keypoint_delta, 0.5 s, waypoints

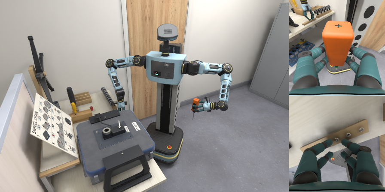R -229 945 1238, 0 100 0, -6 0 100, 20, tips 19 -18 131, 19 19 131, -19 18 131, -19 -18 131. L 421 820 1148, -73 40 55, 60 0 80, 35, tips 18 27 130, 19 -24 130, -19 -25 130, -19 26 131. Base. Camera 1635, -1 52 85, 100 2 0

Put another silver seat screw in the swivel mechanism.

R499513500498501504499501495t500499500i500500500m500500500r500500500 L501500500490499488508499512t500472489i503539479m503541476r503460480 B500500500
